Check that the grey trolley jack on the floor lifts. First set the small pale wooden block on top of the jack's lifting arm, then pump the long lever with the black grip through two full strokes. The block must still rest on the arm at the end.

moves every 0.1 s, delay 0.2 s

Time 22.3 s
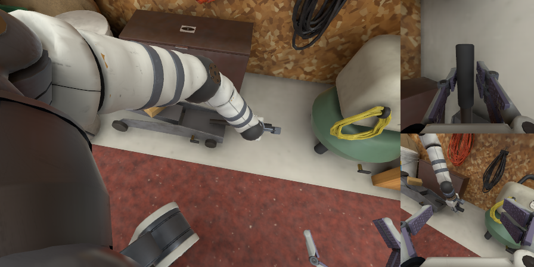C561 R568603252489507599593466513120e588539167 L558667347537578550490557419046e497567314

L499498499
L495489494
L490477488500500500540
L486465482500500499540
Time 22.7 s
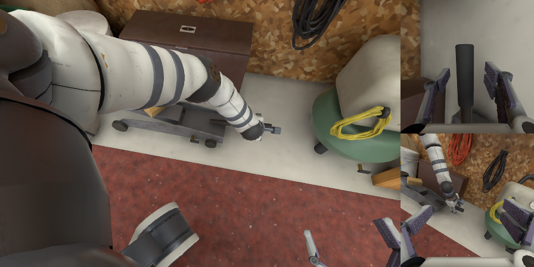C561 R568603252489507599593466513120e588539167 L557665346537578550490557419066e496565316

L483458478499500499540
L481456477499500499540
L482457477500500499539
L485463480
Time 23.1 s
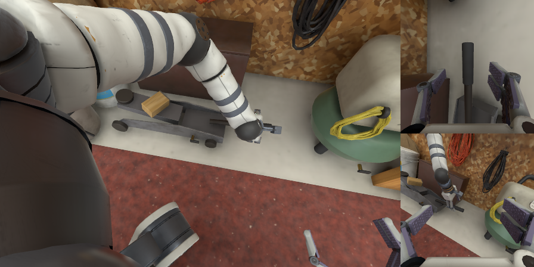C561 R568603252489507599593466513120e588539167 L551651338539578549490557418092e492555327

L488471485
L493484492
hold
L500499500
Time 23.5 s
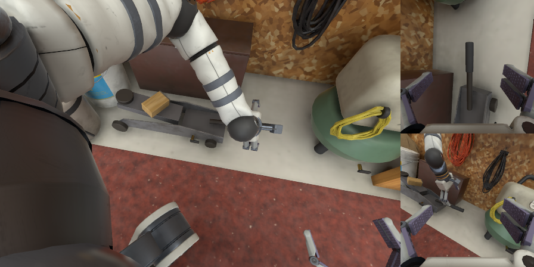C561 R568603252489507599593466513120e588539167 L545636331539578549490557418120e486545334

hold
hold
hold
hold
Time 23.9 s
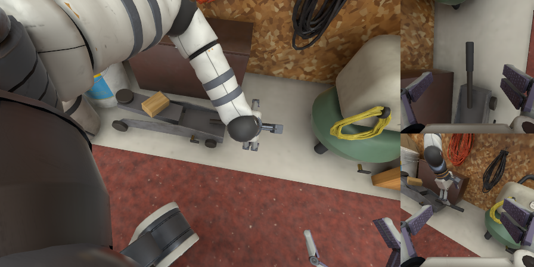C561 R568603252489507599593466513120e588539167 L545636330539578550491557418120e486545334

hold
hold
hold
hold
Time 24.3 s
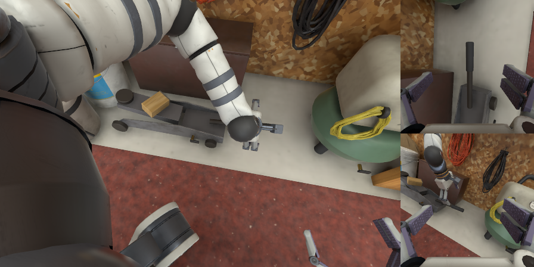C561 R568603252489507599593466513120e588539167 L545636330539578550491557418120e486545334

done
